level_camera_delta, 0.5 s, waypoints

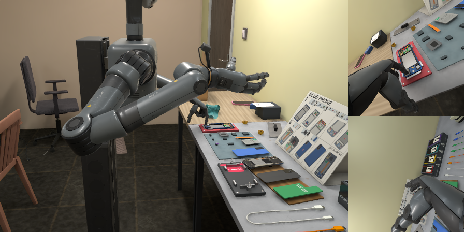R 241 178 1035, 59 -17 79, 77 42 -48, 96, tips 17 -13 122, 29 106 123, 6 107 125, -18 107 121. L 132 567 1657, -14 99 -6, -94 -15 -30, 55, tips 17 2 124, 28 -95 125, 6 -44 75, -13 -40 66. Base. Camera 610, 0 31 95, 100 -1 0

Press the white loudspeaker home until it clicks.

R496500498500500500500 L500520500500500500501t500500500i500500500m500500500r500500500 B500500500
